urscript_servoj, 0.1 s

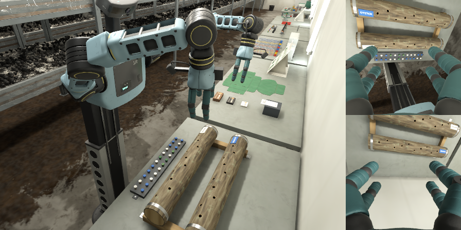R joints 136 29 -123 56 -40 99 102, 545 -208 580, 2 25 -97, -21 95 24, 75, tips 19 -44 131, 19 46 131, -19 46 131, -19 -46 131. L joints 129 33 -123 63 -40 89 -58, 559 199 509, 0 -32 -95, 15 -94 32, 75, tips 19 45 131, 19 -46 131, -19 -46 131, -19 46 131. Torso joints 890. Base. Camera 720 -733 898, -38 74 -55, 88 47 3
servoj([2.3690, 0.4977, -2.1492, 0.9856, -0.7009, 1.7199, 1.7774]) # right
rq_move(85) # right
set_thumb([0.019, -0.044, 0.131]) # right
set_index([0.019, 0.046, 0.131]) # right
set_middle([-0.019, 0.046, 0.131]) # right
set_ring([-0.019, -0.046, 0.131]) # right
servoj([2.2573, 0.5702, -2.1544, 1.1061, -0.6979, 1.5524, -1.0094]) # left
rq_move(84) # left
set_thumb([0.019, 0.045, 0.131]) # left
set_index([0.019, -0.046, 0.131]) # left
set_middle([-0.019, -0.046, 0.131]) # left
set_ring([-0.019, 0.046, 0.131]) # left
set_torso([0.890])
set_base([0.000, 0.000, 0.0000])

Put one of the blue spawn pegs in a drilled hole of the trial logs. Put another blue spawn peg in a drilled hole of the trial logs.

servoj([2.2720, 0.7051, -2.0850, 1.2373, -0.6579, 1.4621, 1.6396]) # right
rq_move(133) # right
set_thumb([0.019, -0.032, 0.131]) # right
set_index([0.019, 0.035, 0.131]) # right
set_middle([-0.019, 0.035, 0.131]) # right
set_ring([-0.019, -0.035, 0.131]) # right
servoj([2.1105, 0.7478, -2.1101, 1.2622, -0.6115, 1.2752, -0.9533]) # left
rq_move(129) # left
set_thumb([0.019, 0.034, 0.131]) # left
set_index([0.019, -0.035, 0.131]) # left
set_middle([-0.019, -0.035, 0.131]) # left
set_ring([-0.019, 0.035, 0.131]) # left
